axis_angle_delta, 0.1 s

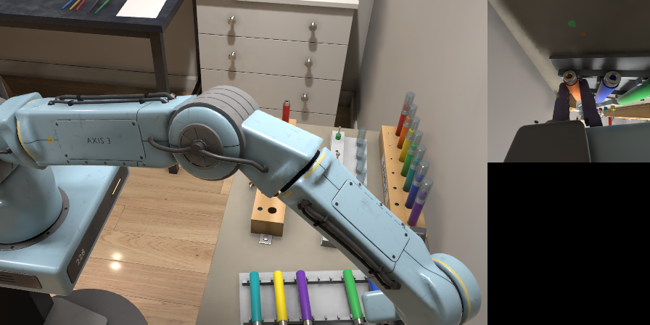R 751 -69 30, 13 49 -87, -96 -17 -24, 15. Camera 546 -500 684, -11 74 -67, 99 15 1

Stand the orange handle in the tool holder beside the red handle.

position: -0.1 0.0 0.5; rotation: -0.16 -0.62 -0.77 0.1; gripper: 0.0
